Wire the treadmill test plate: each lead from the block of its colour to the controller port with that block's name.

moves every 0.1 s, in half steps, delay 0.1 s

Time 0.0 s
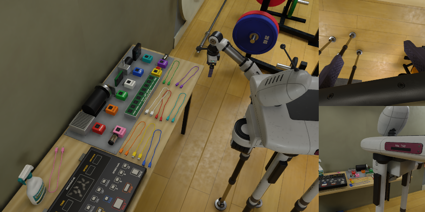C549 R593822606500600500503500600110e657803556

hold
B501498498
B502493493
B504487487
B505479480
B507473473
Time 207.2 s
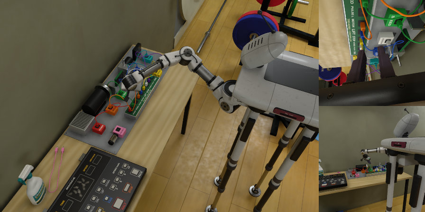C549 R477845580502582557400500505022e552788594

B510534500
B511537500
B511539501
B512541501
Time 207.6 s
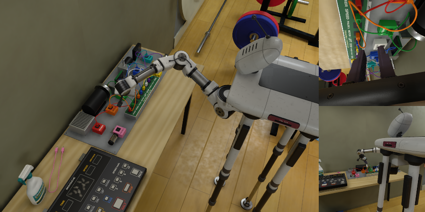C549 R468845569502582557400500505022e543788583

B512543500
B513544500
B514546500
B514547501
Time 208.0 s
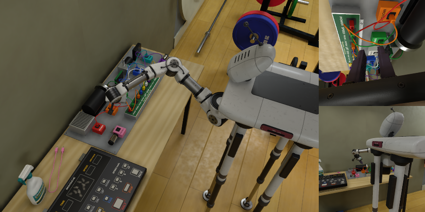C549 R457845555502582557400500505022e532788569

B514548500
B514548501
B515549500
B515549501
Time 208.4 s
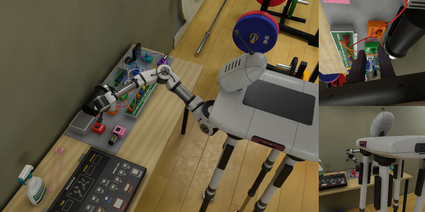C549 R444845539502582557400500505022e519788553

B515549500
B514548501
B514548500
B513547500
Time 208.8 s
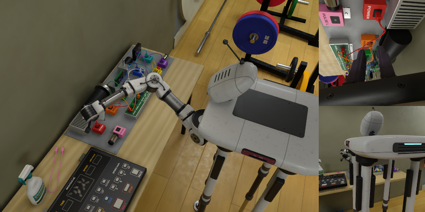C549 R431845523502582557400500504022e506788537

B513545500
B513544501
B513542501
B512540500
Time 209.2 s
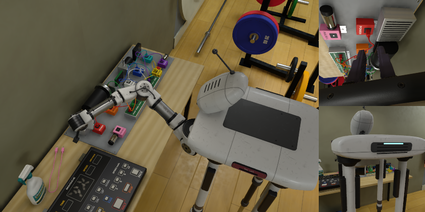C549 R419845508502582557400500504022e494788522

B511538500
B511536500
B510533500
B509530500
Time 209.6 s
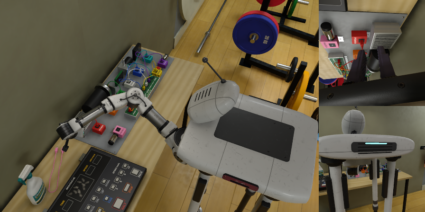C549 R409845495502582557400500504022e484788509

B508527500
B507524501
B506521501
B505518500
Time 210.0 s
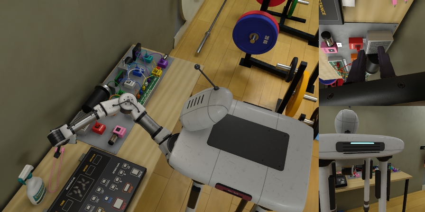C549 R401845486502582557400500504022e476788500

B504515500
B503511500
B502507500
hold
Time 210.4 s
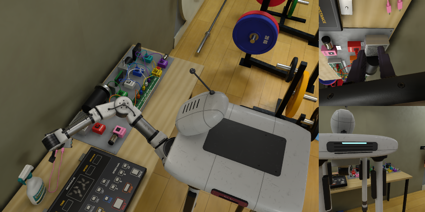C549 R397845480502582557400500504022e472788494

hold
hold
hold
hold
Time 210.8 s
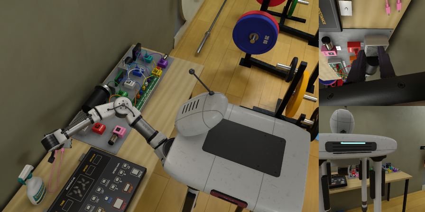C549 R397845480502582557400500504022e472788494

R482524511502500499500
R465550522504498499500
R450574529508496500500
R445582532513494501500e465548479
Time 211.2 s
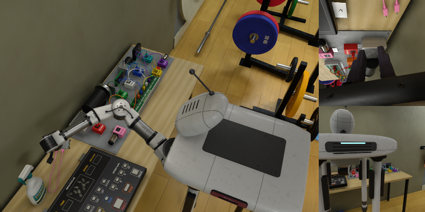C549 R393851483502581559400500504022e470791493

R441584533515492500500e463550471
R441584535517492501500
R441582533515492502500
R443580533513494503500
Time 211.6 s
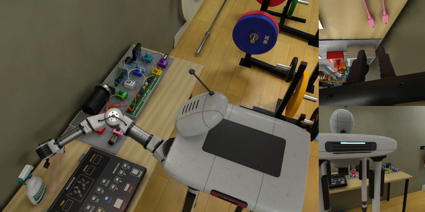C549 R381868490500574567400500499022e462802488

R448570529509496502500
R457560525
R473536516502498501500
hold
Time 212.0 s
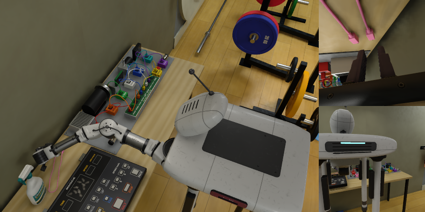C549 R372881496498571571400500497022e456814482

R498500501
hold
hold
R504518507500498500500
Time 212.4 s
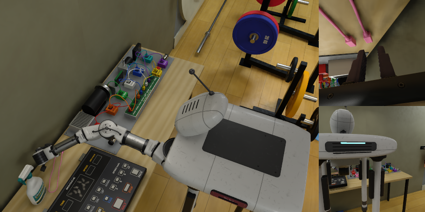C549 R371882496497570571400500496022e455816481

R506532513e502510508
R506540513500498500500e502512506
R502532506
R501520502
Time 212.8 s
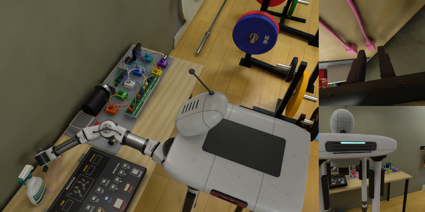C549 R372888498496570571400500495022e456818482

hold
hold
R500500500500500500478
hold
hold
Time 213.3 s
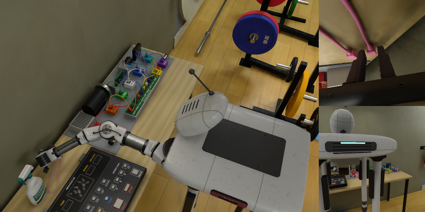C549 R372889498496570571400500495022e456819482

hold
hold
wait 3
R502472499
R506442498496504499500
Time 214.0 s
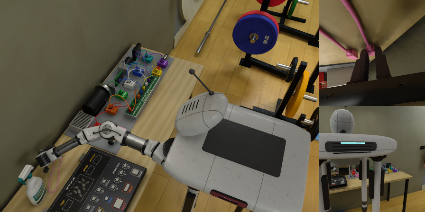C549 R372889498496570571400500495013e456819482

R517416493489512499500
R532410487484522501500e515444515
R545408481478532502500
R556410478469540502500
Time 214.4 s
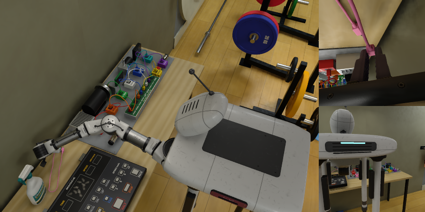C549 R376873496503576565400499505013e458811485

R563416480466544503500
R565422486465546508500
R569434493463548510500e552464560
R572444505465550514500e566466571
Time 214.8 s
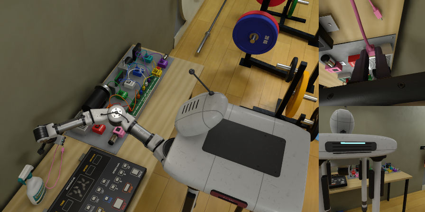C549 R388856493515589543406499534013e465802492

R575456516465550516500e581476581
R575464524466550520500e593486586
R575474531469550521500e606494587
R574480535472548525500e613498582
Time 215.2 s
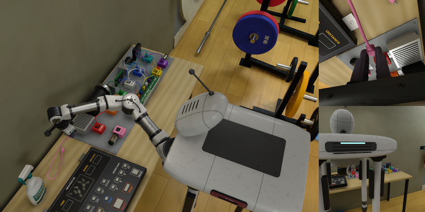C549 R403848496512598517423499564013e480796507

R574488539474546526500
R572494542475546528500
R571498544477546529500
R570498543482546530500e640518548
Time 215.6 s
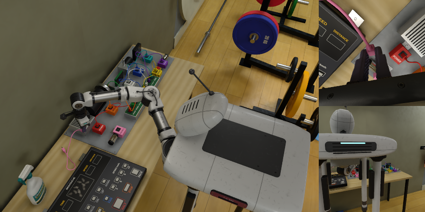C549 R418845503495600498448499585013e505797523

R572498542484546532500
R575498543486546533500
R577498545491544534500
R579500544493544533500e651532499
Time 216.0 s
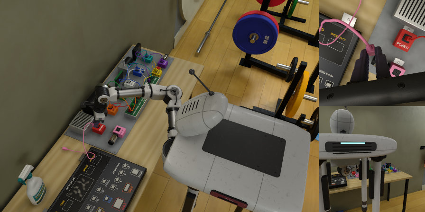C549 R433845512471596494477499597013e534802530

R580502542495542535500e651532484
R583504543497542534500
R586514546501542533500
R584526549502540531500
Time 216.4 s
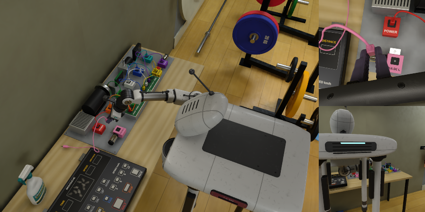C549 R449846520449586504507499600013e564809528

R572550548506538527500
R552570545507534525500e586572453
R521584536505526519500
R496586524504518513500
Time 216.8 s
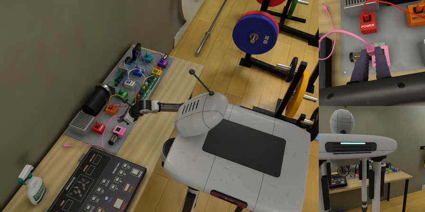C549 R463857530437574522532499595013e588823517

R482578516504510507500
R480566510e483544505
R487538506e489518505
hold
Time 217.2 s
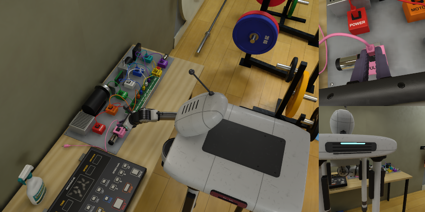C549 R459871533435571528538499592013e588836516

R500502500
hold
hold
R500510500
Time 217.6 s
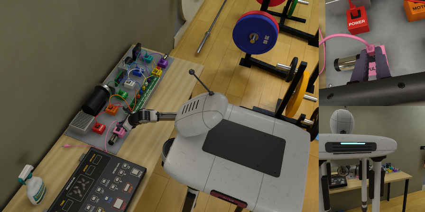C549 R459872533435571528538499592013e588836517

R499518498498500501500
R499522498
R500520500
R500518500
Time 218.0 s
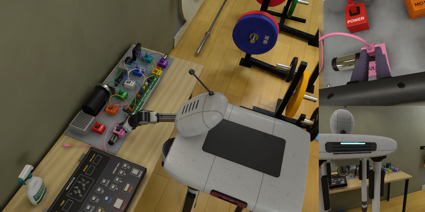C549 R459875533435571527538500592013e588838516

R500516500
hold
hold
hold
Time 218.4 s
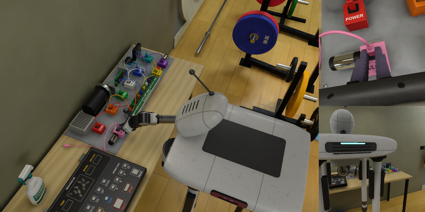C549 R459877532434570527538500592013e588840516

R498514501499502496500
R498524501
R498528501498500494500
R498530501
R498528501
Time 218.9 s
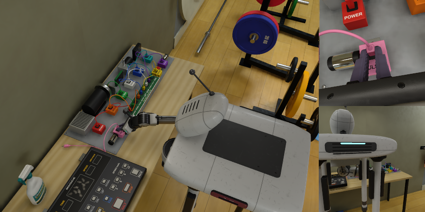C549 R459879532435571528539499592013e587842516

R498522501
R498514501
R498506501497500497500
R498502501
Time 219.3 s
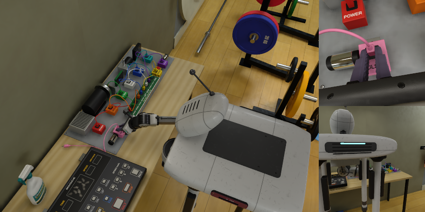C549 R459880533435571528538499592013e587842515

R500498500500500500500
hold
hold
R500498500500500500510
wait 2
